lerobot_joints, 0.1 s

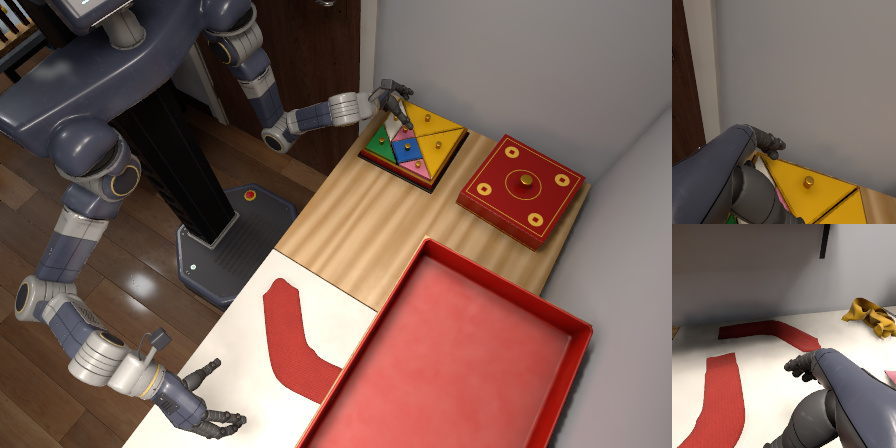R joints 88 63 -63 97 73 -69 38, 500 -422 930, 28 50 -82, 87 -50 0, 96, tips 15 -12 123, 21 106 124, 4 106 125, -13 107 122, -28 104 102. L joints -4 21 4 111 -58 -101 108, 465 387 889, 64 37 -67, 50 -87 0, 92, tips 15 9 124, 22 -101 126, 5 -94 126, -10 -40 66, -22 -39 59. Torso joints 469. Base. Camera 744 -362 1806, -26 35 -90, 85 53 -4
{"right_j1.pos": 87.9, "right_j2.pos": 63.4, "right_j3.pos": -62.7, "right_j4.pos": 96.7, "right_j5.pos": 72.8, "right_j6.pos": -69.1, "right_j7.pos": 38.3, "right_grip.pos": 100, "right_thumb_x.pos": 15.0, "right_thumb_y.pos": -12.0, "right_thumb_z.pos": 123.1, "right_index_x.pos": 21.1, "right_index_y.pos": 105.6, "right_index_z.pos": 124.2, "right_middle_x.pos": 4.0, "right_middle_y.pos": 106.3, "right_middle_z.pos": 125.3, "right_ring_x.pos": -12.5, "right_ring_y.pos": 106.7, "right_ring_z.pos": 121.6, "right_little_x.pos": -28.1, "right_little_y.pos": 104.4, "right_little_z.pos": 102.2, "left_j1.pos": -4.0, "left_j2.pos": 21.1, "left_j3.pos": 4.3, "left_j4.pos": 111.0, "left_j5.pos": -57.6, "left_j6.pos": -100.7, "left_j7.pos": 108.3, "left_grip.pos": 96, "left_thumb_x.pos": 14.9, "left_thumb_y.pos": 9.3, "left_thumb_z.pos": 123.9, "left_index_x.pos": 21.9, "left_index_y.pos": -100.9, "left_index_z.pos": 125.8, "left_middle_x.pos": 5.2, "left_middle_y.pos": -94.0, "left_middle_z.pos": 125.7, "left_ring_x.pos": -9.6, "left_ring_y.pos": -40.3, "left_ring_z.pos": 66.2, "left_little_x.pos": -21.6, "left_little_y.pos": -39.3, "left_little_z.pos": 59.3, "t1.pos": 469.4, "forward.pos": 0.0, "left.pos": 0.0, "turn_left.pos": 0.0}

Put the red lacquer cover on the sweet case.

{"right_j1.pos": 87.9, "right_j2.pos": 63.4, "right_j3.pos": -62.7, "right_j4.pos": 96.7, "right_j5.pos": 72.8, "right_j6.pos": -69.1, "right_j7.pos": 38.3, "right_grip.pos": 100, "right_thumb_x.pos": 14.9, "right_thumb_y.pos": -12.0, "right_thumb_z.pos": 123.1, "right_index_x.pos": 21.1, "right_index_y.pos": 105.6, "right_index_z.pos": 124.3, "right_middle_x.pos": 3.9, "right_middle_y.pos": 106.3, "right_middle_z.pos": 125.3, "right_ring_x.pos": -12.6, "right_ring_y.pos": 106.7, "right_ring_z.pos": 121.6, "right_little_x.pos": -28.2, "right_little_y.pos": 104.3, "right_little_z.pos": 102.2, "left_j1.pos": -4.0, "left_j2.pos": 21.1, "left_j3.pos": 4.3, "left_j4.pos": 111.0, "left_j5.pos": -57.6, "left_j6.pos": -100.7, "left_j7.pos": 108.3, "left_grip.pos": 100, "left_thumb_x.pos": 14.8, "left_thumb_y.pos": 11.7, "left_thumb_z.pos": 123.3, "left_index_x.pos": 22.8, "left_index_y.pos": -105.6, "left_index_z.pos": 124.2, "left_middle_x.pos": 5.9, "left_middle_y.pos": -106.6, "left_middle_z.pos": 124.9, "left_ring_x.pos": -9.7, "left_ring_y.pos": -40.3, "left_ring_z.pos": 66.4, "left_little_x.pos": -21.8, "left_little_y.pos": -39.3, "left_little_z.pos": 59.0, "t1.pos": 469.4, "forward.pos": -0.2, "left.pos": 0.0, "turn_left.pos": 0.0}
